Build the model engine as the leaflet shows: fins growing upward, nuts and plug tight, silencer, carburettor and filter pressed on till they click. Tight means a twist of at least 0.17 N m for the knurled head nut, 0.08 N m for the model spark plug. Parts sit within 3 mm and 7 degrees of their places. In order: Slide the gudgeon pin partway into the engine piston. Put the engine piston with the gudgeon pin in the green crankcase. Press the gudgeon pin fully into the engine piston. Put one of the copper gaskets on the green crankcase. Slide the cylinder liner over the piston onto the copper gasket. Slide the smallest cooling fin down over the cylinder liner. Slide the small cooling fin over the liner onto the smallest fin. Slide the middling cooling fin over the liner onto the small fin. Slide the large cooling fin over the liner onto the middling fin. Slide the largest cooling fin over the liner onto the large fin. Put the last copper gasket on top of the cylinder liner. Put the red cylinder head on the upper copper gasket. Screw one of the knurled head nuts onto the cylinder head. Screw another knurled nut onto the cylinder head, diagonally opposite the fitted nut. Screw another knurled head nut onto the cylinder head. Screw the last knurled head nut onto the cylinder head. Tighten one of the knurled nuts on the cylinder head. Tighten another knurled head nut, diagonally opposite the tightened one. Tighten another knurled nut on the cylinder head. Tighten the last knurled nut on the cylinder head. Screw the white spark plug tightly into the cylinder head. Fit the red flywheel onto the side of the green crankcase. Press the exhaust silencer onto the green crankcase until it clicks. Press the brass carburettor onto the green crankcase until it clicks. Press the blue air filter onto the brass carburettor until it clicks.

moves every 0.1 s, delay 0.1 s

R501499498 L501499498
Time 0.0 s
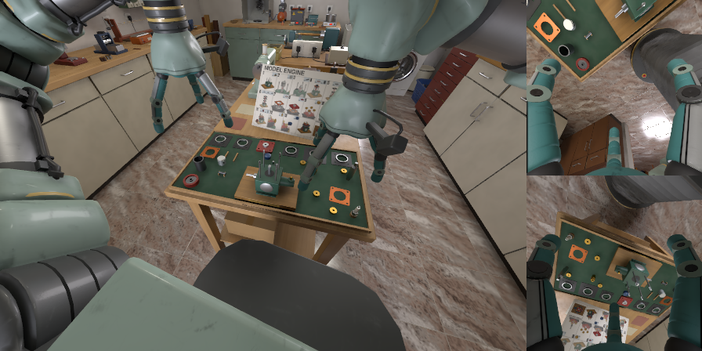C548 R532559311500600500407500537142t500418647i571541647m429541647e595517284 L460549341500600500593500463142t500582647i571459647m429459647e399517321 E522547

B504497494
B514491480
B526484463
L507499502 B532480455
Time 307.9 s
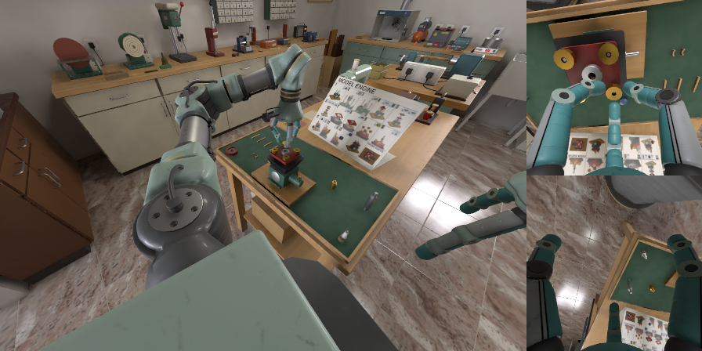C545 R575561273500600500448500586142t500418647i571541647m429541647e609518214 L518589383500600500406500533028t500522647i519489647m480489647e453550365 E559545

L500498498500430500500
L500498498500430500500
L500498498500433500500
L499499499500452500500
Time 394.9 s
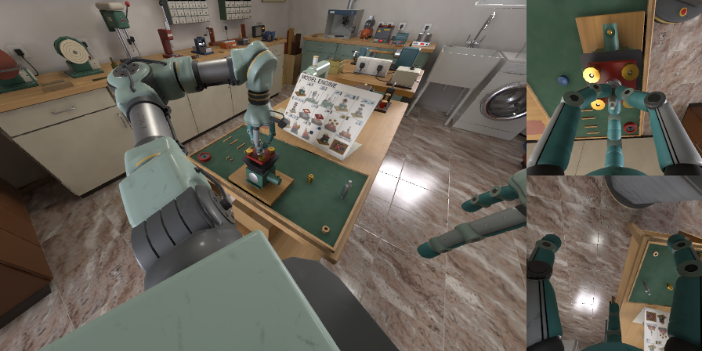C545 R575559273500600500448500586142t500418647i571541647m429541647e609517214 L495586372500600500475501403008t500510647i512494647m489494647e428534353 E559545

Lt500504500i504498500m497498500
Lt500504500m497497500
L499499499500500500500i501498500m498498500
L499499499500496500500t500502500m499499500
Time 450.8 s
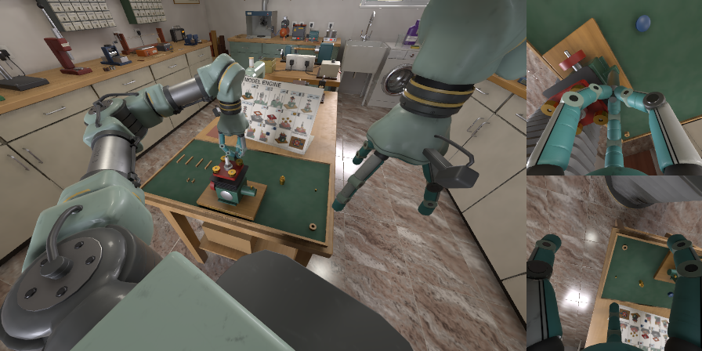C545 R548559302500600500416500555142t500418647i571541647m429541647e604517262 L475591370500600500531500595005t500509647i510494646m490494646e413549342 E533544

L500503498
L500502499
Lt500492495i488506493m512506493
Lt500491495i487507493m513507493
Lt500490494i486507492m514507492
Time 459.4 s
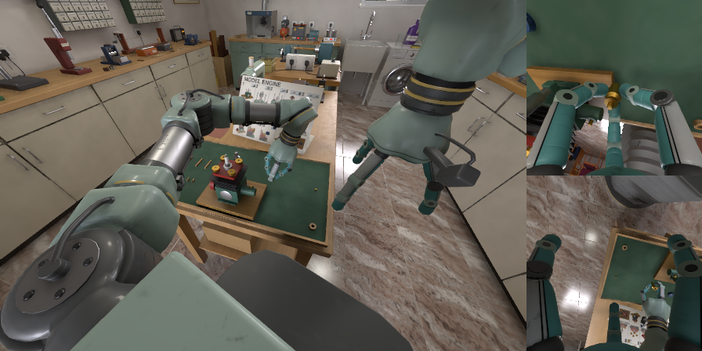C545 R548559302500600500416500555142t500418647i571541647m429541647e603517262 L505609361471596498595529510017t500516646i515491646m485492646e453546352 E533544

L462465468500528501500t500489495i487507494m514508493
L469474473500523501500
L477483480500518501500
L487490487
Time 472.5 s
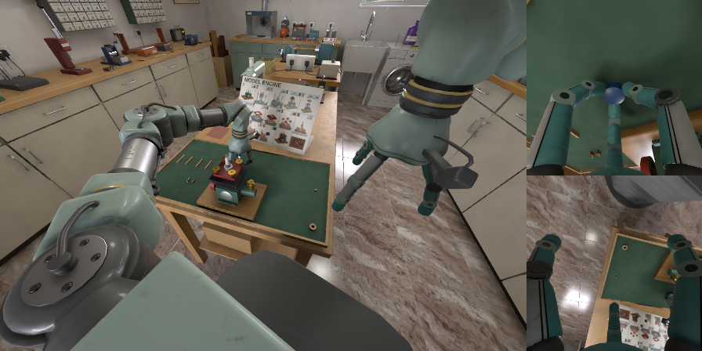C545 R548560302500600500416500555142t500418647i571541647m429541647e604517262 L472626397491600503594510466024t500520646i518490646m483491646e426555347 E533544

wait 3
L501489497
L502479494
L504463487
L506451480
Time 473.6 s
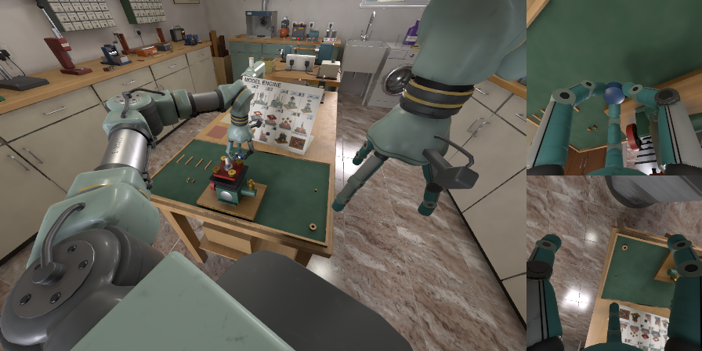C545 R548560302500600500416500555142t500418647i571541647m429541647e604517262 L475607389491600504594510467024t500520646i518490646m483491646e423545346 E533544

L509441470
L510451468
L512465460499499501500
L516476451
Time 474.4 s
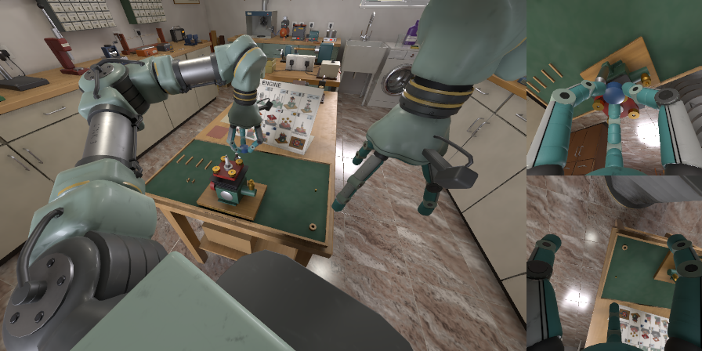C545 R548560302500600500416500555142t500418647i571541647m429541647e604517262 L484581360490599504594511468024t500520646i518490646m483491646e422533344 E533544

L511523465499499500500
L508522475
L505513486t500490496i487507494m513506494
L502506492
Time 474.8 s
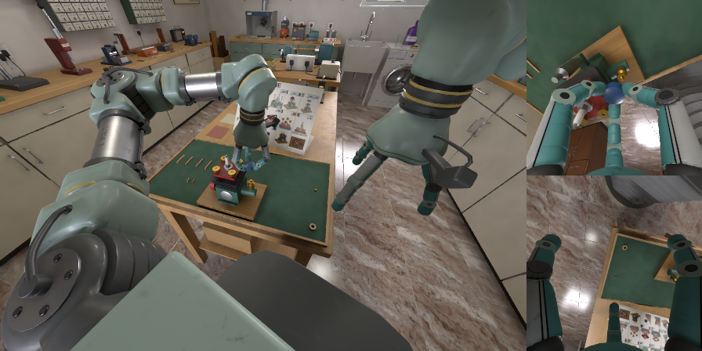C545 R548560302500600500416500555142t500418647i571541647m429541647e604517263 L488589349490599504594511469024t500520646i518490646m483491646e424537345 E533544

hold
hold
hold
L500506500501500500500
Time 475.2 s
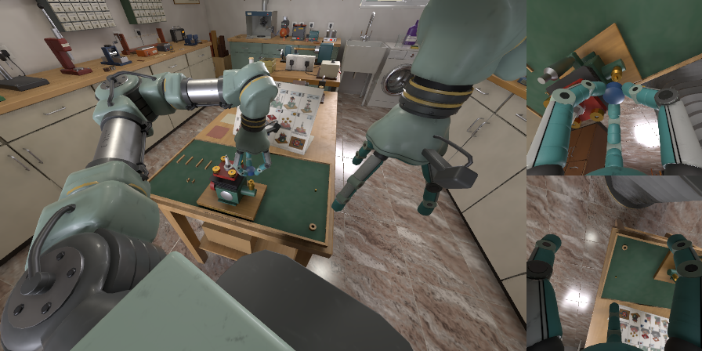C545 R548560302500600500416500555142t500418647i571541647m429541647e604517263 L488590348490599503594510469024t500520646i518490646m483490646e424538345 E533544

L501513500502500500500e500511502
L500517499e501516503
L500516499502500500500e501513502
L500512499
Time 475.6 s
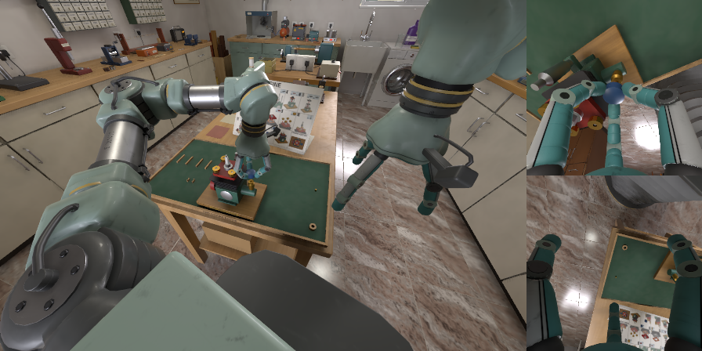C545 R548559302500600500416500555142t500418647i571541647m429541647e604517262 L488594348490599505594511469024t500520646i518490646m483490646e424540346 E533544

L500510498
L501508498
L500507498
hold
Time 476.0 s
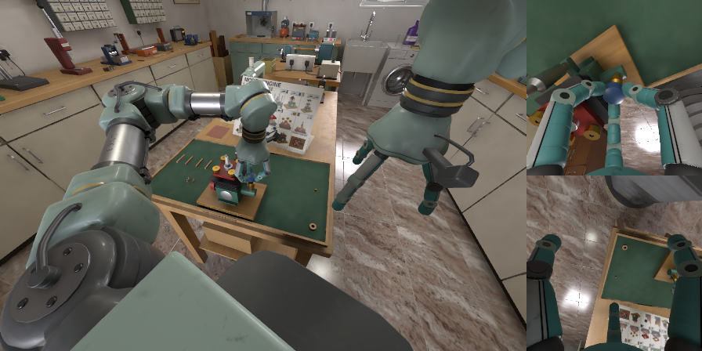C545 R548559302500600500416500555142t500418647i571541647m429541647e604517262 L488598348490599506594511469024t500520646i518490646m483490646e424543346 E533544

hold
L500501499
hold
hold
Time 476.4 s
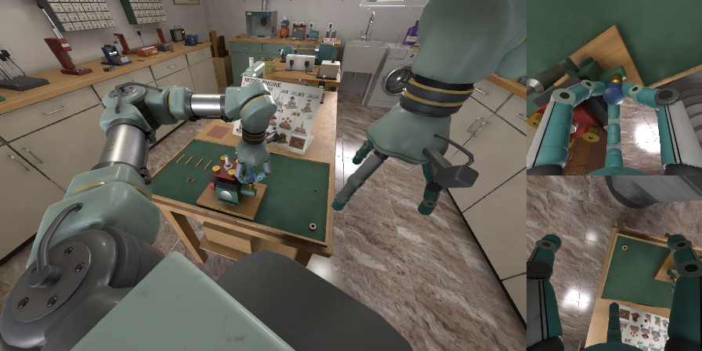C545 R548559302500600500416500555142t500418647i571541647m429541647e604517263 L488598348490599506594511469024t500520646i518490646m483490646e424543346 E533544

L500495499
L500489499
L500483499
L500479498
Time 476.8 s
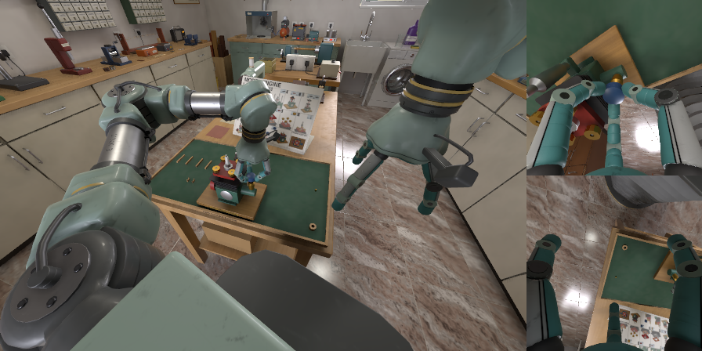C545 R548559302500600500416500555142t500418647i571541647m429541647e604517262 L488596348490599506594511469024t500520646i518490646m483490646e424541346 E533544

L501479498
L501481498
L500487499
L500492499
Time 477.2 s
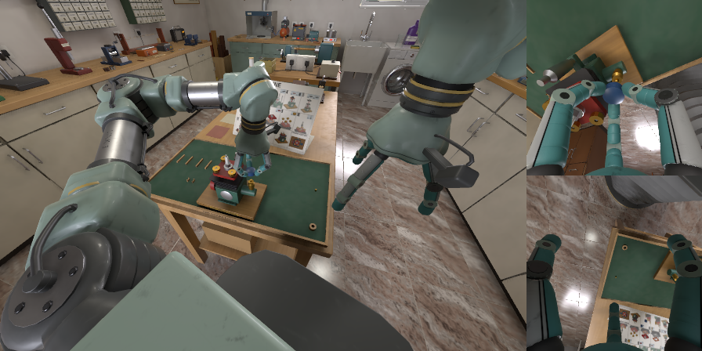C545 R548559302500600500416500555142t500418647i571541647m429541647e604517263 L488590348490599506594511469024t500520646i518490646m483490646e424538346 E533544

hold
hold
hold
L500506498
L500513497
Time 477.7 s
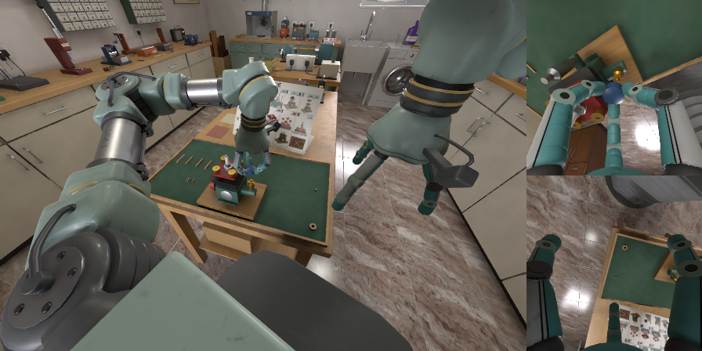C545 R548559302500600500416500555142t500418647i571541647m429541647e604517262 L488589348490599506594511469024t500520646i518490646m483490646e424538345 E533544

L499517497501500500500
L499516497
L500513498t500490495m512507494
L500511498
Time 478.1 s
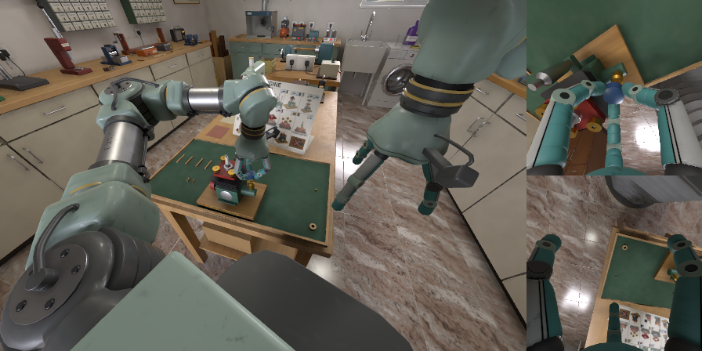C545 R548559302500600500416500555142t500418647i571541647m429541647e604517262 L488595348490599506594511469024t500520646i518490646m483490646e424540346 E533544

L501508499
L500507498
hold
hold
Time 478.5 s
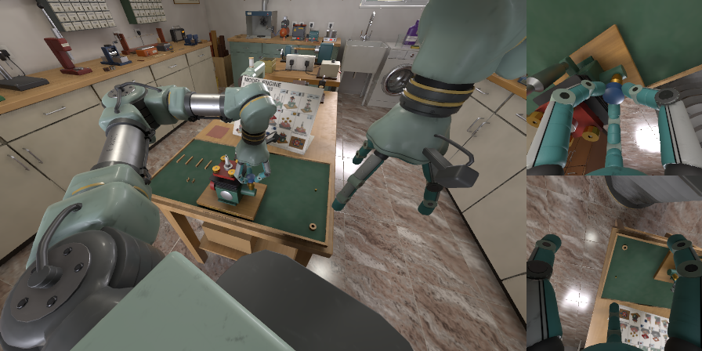C545 R548559302500600500416500555142t500418647i571541647m429541647e604517262 L488598348490599506594511469024t500520645i518489646m483490646e424543346 E533544

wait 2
L500500499
L500502499
L500504499
L500504499
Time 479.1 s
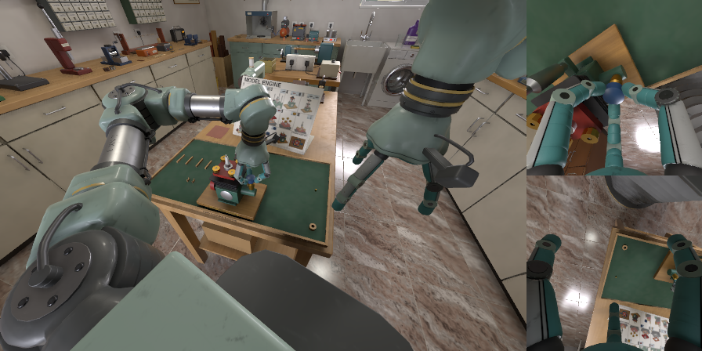C545 R548559302500600500416500555142t500418647i571541647m429541647e604517262 L488599348490599506594511469024t500520645i518489646m483490646e424543346 E533544

hold
L500501499
L500501499
hold
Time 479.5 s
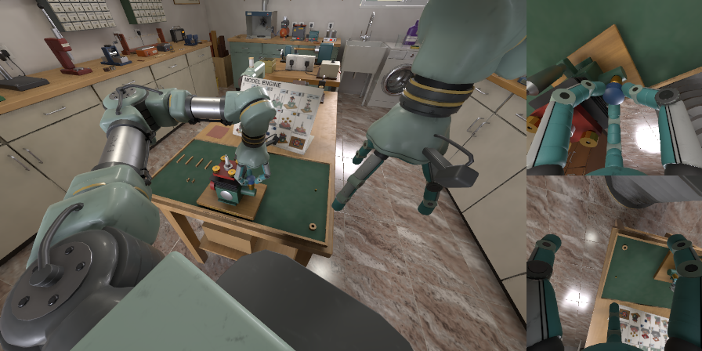C545 R548559302500600500416500555142t500418647i571541647m429541647e604517263 L488600348490599506594511469024t500520645i518489646m483490646e424544346 E533544

hold
L500499499
L500498499
L500497499
L500496499
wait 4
L500499499t500493497i490505496m509505496
Lt500498499i496502499m503502499
Lt500501500i501500500m499500500
Lt500502500i502499500m498499500
Lt500503500i503498500m498498500
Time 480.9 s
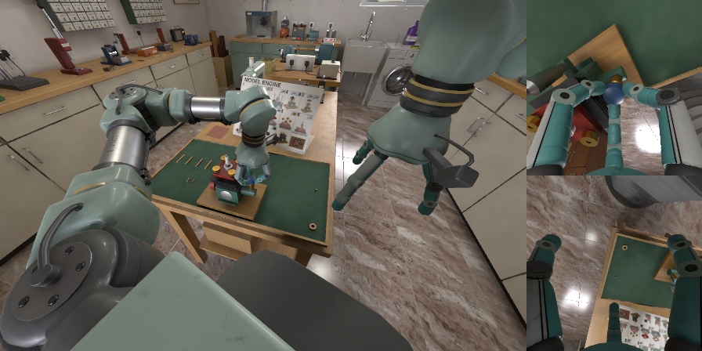C545 R548559302500600500416500555142t500418647i571541647m429541647e604517263 L488600348490599506594511469026t500521646i519489647m482490647e424544346 E533544

Lm498498500
Lt500502500
Li501499500m497498500
Lt500502501i501499500
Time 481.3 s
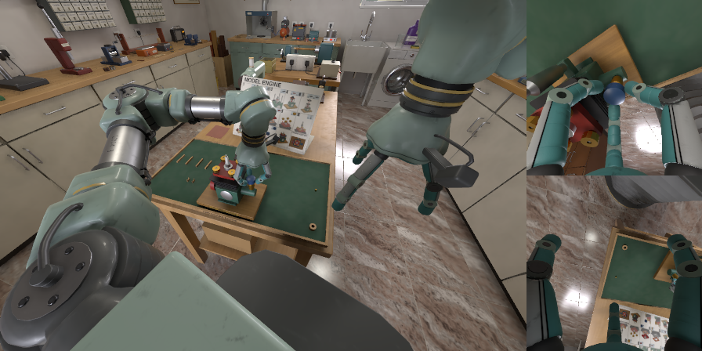C545 R548559302500600500416500555142t500418647i571541647m429541647e604517262 L488600348490599506594511469033t500525646i522487647m479488647e424544346 E533544

hold
hold
L501491498
L502483497
L509476496
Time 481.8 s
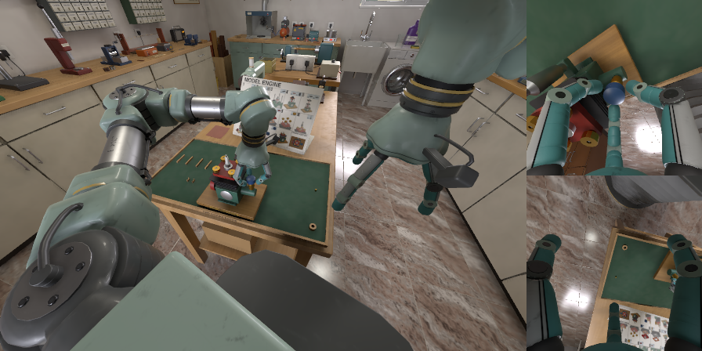C545 R548559302500600500416500555142t500418647i571541647m429541647e604517262 L488600348490599506594511469036t500526647i523487647m477487646e424543346 E533544

L516472493
L525469491
L531464489500500499500t500504500i504498500m496498500
L534462492498500496500t500511500i510494500m490494500
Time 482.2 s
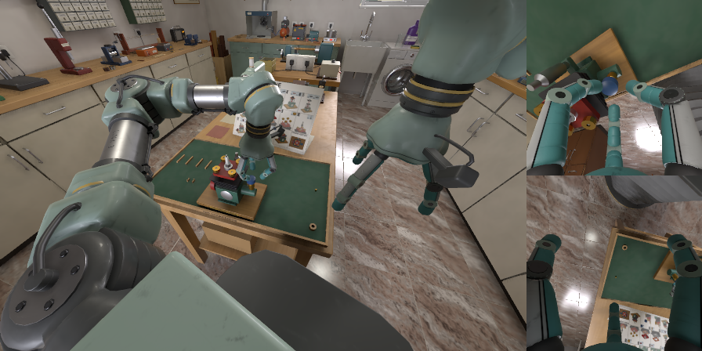C545 R548559302500600500416500555142t500418647i571541647m429541647e604517262 L492591346490599506594511469037t500526647i523487647m477487647e428539347 E533544

L533463495495500493500
L527469498494500492500t500507500
L520477499495500493500
L512486499
